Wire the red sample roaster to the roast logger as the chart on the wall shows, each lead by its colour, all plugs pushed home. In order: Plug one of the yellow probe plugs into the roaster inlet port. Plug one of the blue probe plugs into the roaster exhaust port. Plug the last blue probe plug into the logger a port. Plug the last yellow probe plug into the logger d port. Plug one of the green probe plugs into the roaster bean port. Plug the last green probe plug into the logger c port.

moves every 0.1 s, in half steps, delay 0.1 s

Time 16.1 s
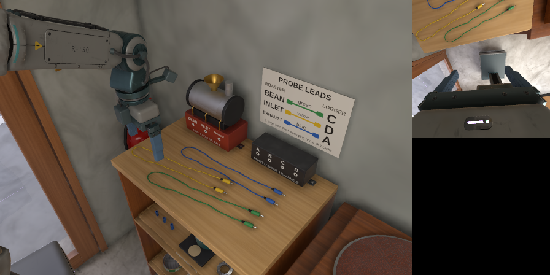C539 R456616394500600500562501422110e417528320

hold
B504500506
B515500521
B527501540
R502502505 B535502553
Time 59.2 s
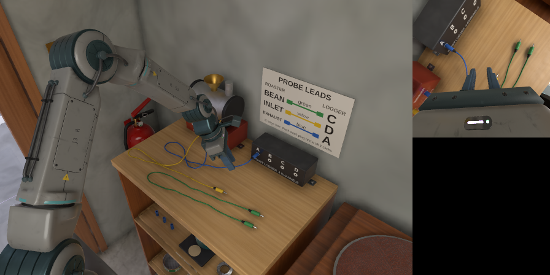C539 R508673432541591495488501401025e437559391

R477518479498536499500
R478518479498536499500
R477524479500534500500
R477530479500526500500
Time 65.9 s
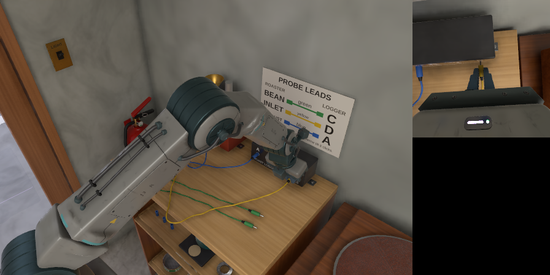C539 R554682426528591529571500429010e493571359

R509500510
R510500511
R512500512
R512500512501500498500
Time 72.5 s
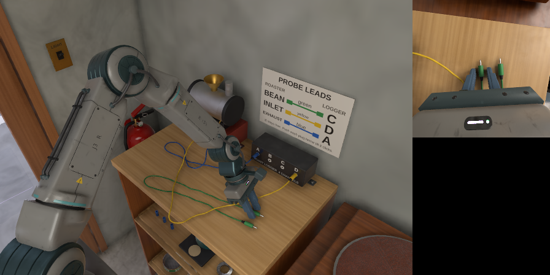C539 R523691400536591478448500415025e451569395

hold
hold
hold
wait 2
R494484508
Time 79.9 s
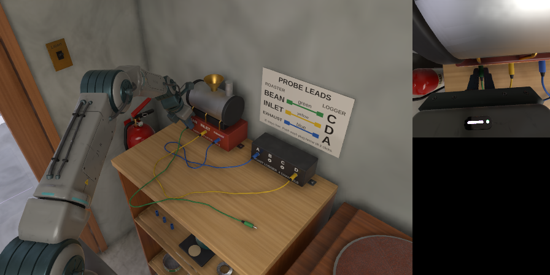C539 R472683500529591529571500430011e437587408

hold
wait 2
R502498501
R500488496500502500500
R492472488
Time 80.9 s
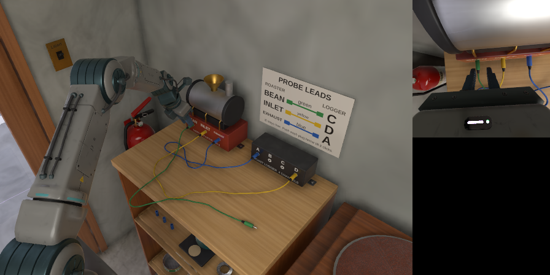C539 R471674494530591529571500429025e435576403

R541492409499530502500
R547500409499536502500
R547502409500538500500
R544502410498536499500
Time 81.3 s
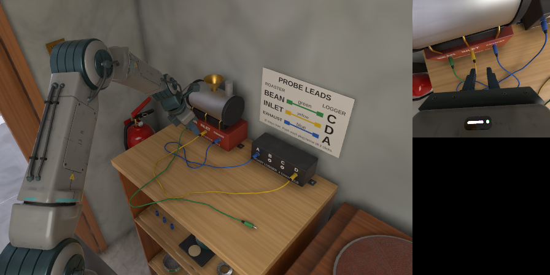C539 R479671474535591523554500416025e433564395

R544500412498536499500
R542500411500536500500
R542502411500536500500
R544502410500538500500
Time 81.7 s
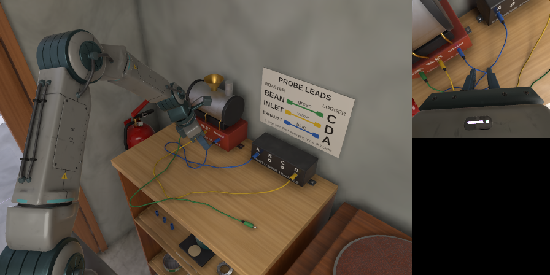C539 R489671455540591513529500404025e431559391

R544502410498538499500
R543502409498536499500
R542500411500536500500
R542500411500536500500
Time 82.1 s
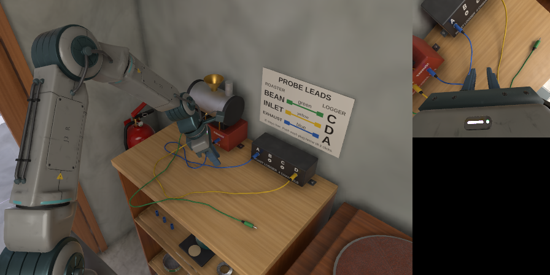C539 R498671435542591501502500400025e431556389

R543502409498536499500
R543502409498538499500
R542504411500536500500
R540510410500536500500
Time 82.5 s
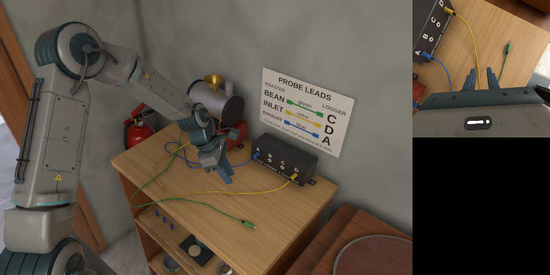C539 R507672415541591489474500403025e434554387

R539524412500532500500
R536542420500522500500
R529548434500512500500
R520544456
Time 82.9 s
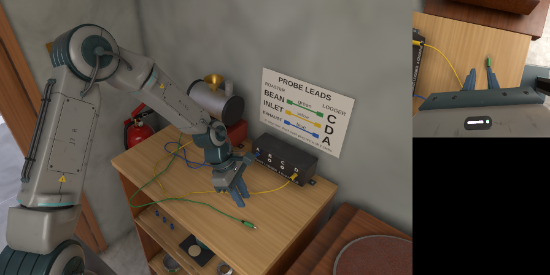C539 R516677396537591480453500412025e442556387

R511532476
R504514491498500499500
hold
R500500500500500500500
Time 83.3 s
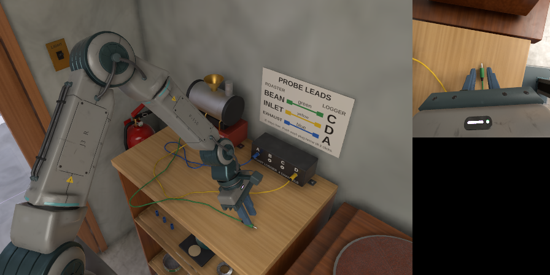C539 R519684390537591479451500413025e446560389

hold
hold
R497508503500502500500
R493518506500504500500
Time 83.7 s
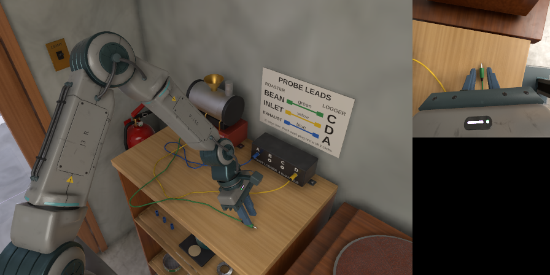C539 R519684390537591479451500413025e446560389

R493526506500506500500
R495530502500506500500
R498524499500504500500
R500516500
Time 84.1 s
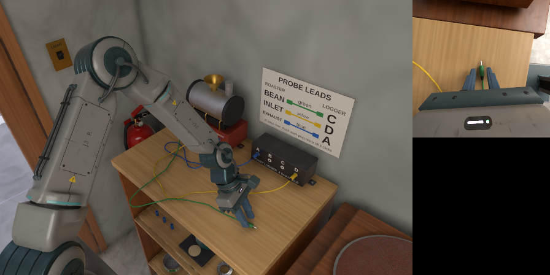C539 R518689391536591478447500415025e447564392

R500508500
hold
R499502497500500500475
hold
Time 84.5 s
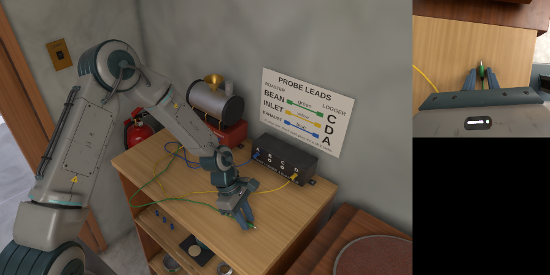C539 R518691391536591478447500415025e447566393

hold
hold
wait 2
R503480503e504484486
R506458507499498502500e498468475
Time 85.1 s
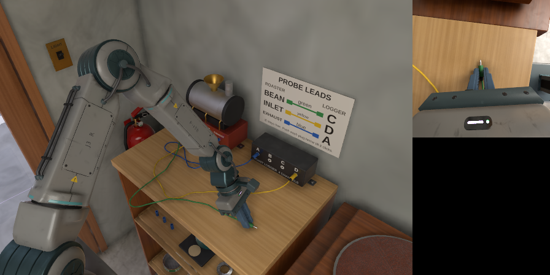C539 R518691391536591478447500415010e447566393

R510440513500488500500e493458466
R510438517500476500500e490454463
R513446521500468500500
R515460524500464500500
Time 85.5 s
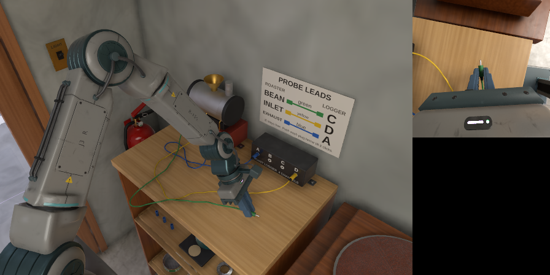C539 R519680394537591481455500411010e446557387

R516470529500464500500
R517476531500464500500
R520480533500462500500
R521484536502462501500
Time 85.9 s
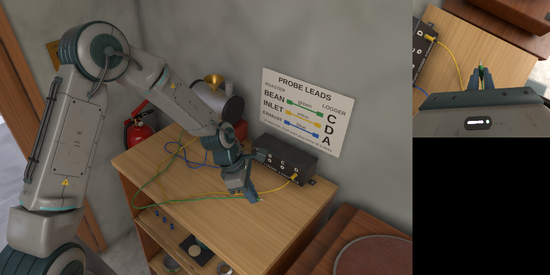C539 R522673400541591492481500402010e447552380

R520490538502464501500
R520496538500464500500
R521498540500462500500
R521500540500462500500
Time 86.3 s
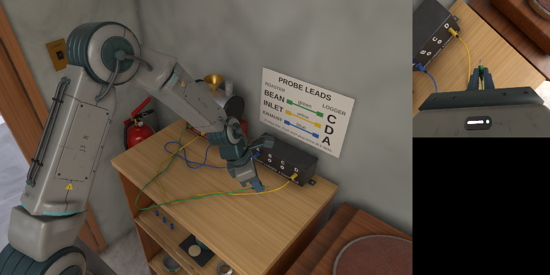C539 R527670408542591504509500400010e454550375

R520502538502464501500
R519504537502464501500
R520506538500462500500
R521508536500462500500
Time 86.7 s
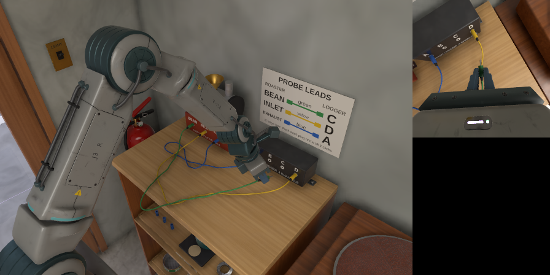C539 R531671416539591515537500407010e463552370

R519510537502462501500
R519516537502464501500
R524526539500468500500
R528536541500472500500
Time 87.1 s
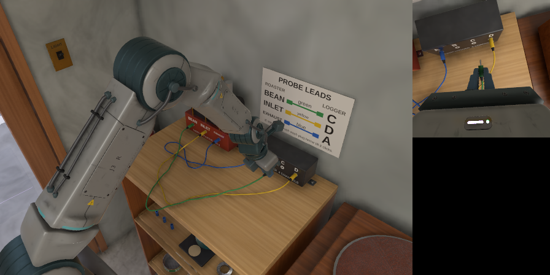C539 R536673424533591526561500421010e475556364

R526542536503484499500
R520540524
R510524513
R503508503500500500500
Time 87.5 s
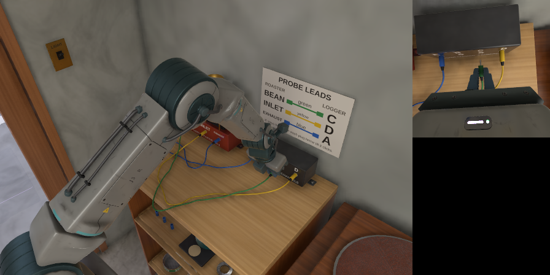C539 R541682432529591531571501430010e485566365

hold
hold
R502500501
R504500500497500501500
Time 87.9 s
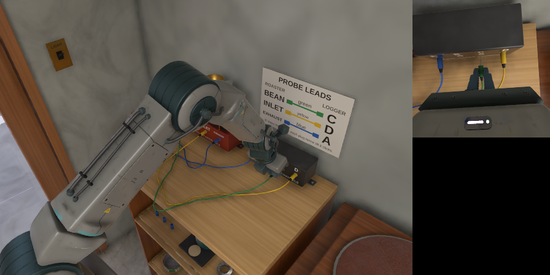C539 R542683432529591531571501430010e485567366

R508498501497500503500
R509498504497500503500
R509500504
R506500505
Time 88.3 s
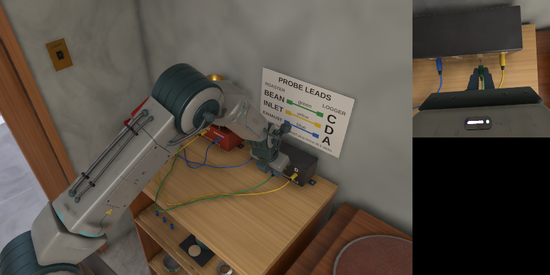C539 R543682433528592529571500430010e487568366

R508500508
R509500509
R508500508
R510500507
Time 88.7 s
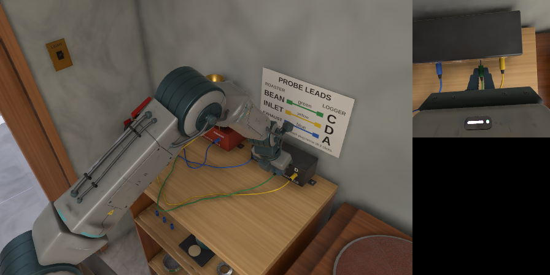C539 R545683434528592528571500430010e488570366

R512502508
R512500508
R511500509
R513500510
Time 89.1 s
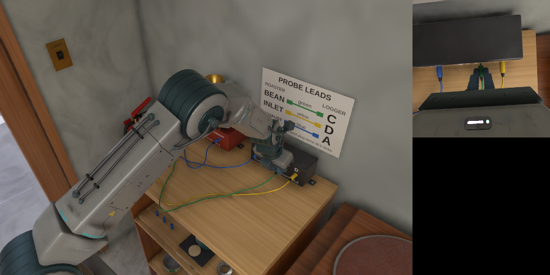C539 R546682435527592528571500430010e489571366

R515500511
R513500510
R511500509
R513500510
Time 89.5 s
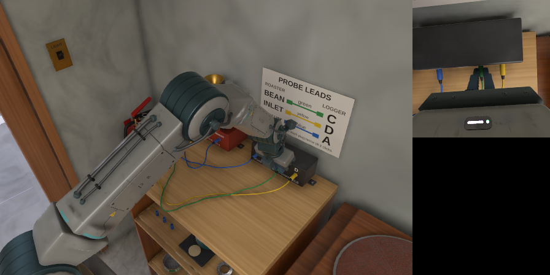C539 R547682436527592528571500430010e489573367

R515500511
R502500501501500498500
hold
hold
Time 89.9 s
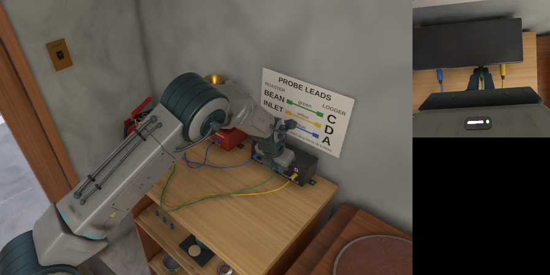C539 R547682436527592527571500430010e489573367

hold
R504500502
hold
R503500499503502499500
R501500498
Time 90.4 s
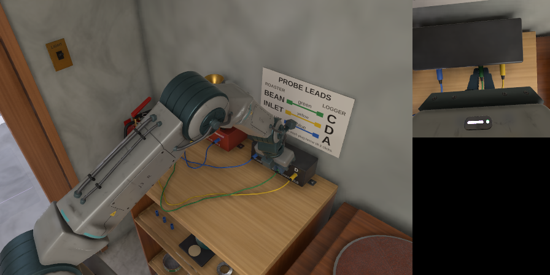C539 R547683436527592528571500430010e489573367

R500500496501500498500
hold
hold
R501500498
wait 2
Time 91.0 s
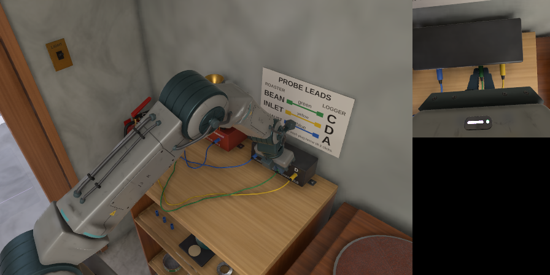C539 R547683436528592528571500430010e489572367

R501500498500500500515
R503500499
hold
R499500502
hold
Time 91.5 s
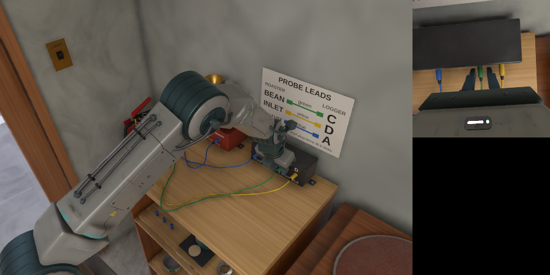C539 R547683436528592529571500430025e489572367

hold
R495488496
R490470489
R480448480
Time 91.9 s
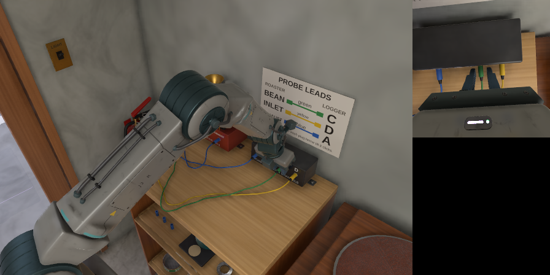C539 R547682436528592528571500430025e488571366

R471426472499502502500
R462414463493502506540
R456412456485500513540
R453416453483500519540
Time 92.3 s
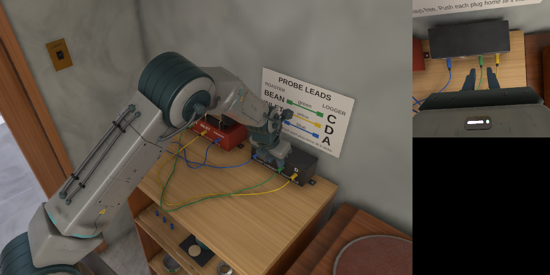C539 R541667430527593527571500429027e482559360

R451420452483500519540
R456430456485498515540
R466446467488498512513
R480468480492500508500
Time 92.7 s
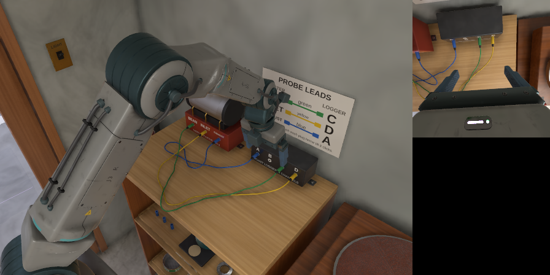C539 R531650420515598515571500430107e475549351

R491486491
hold
hold
hold
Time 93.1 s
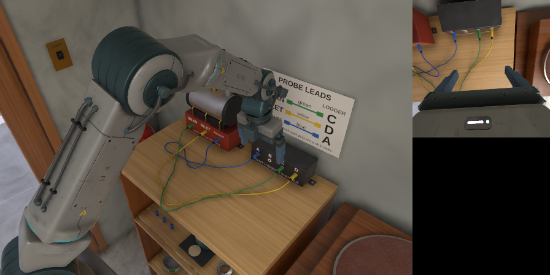C539 R528645417512598512571500430109e473546349

hold
hold
hold
hold
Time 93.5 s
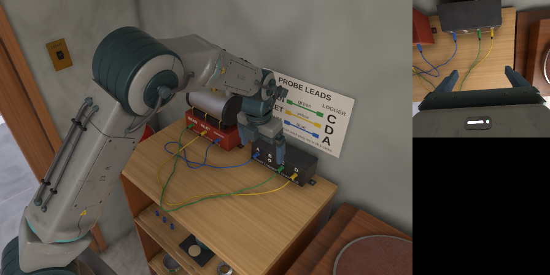C539 R528646417512599512571500430109e473546349

hold
hold
hold
hold
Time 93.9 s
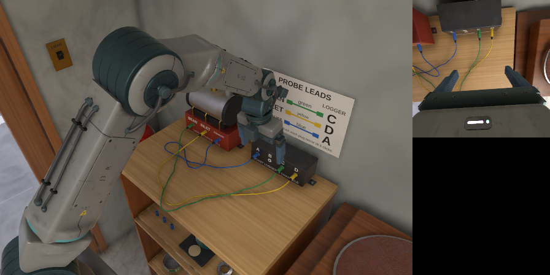C539 R528646417512599512571500430109e473546349

done
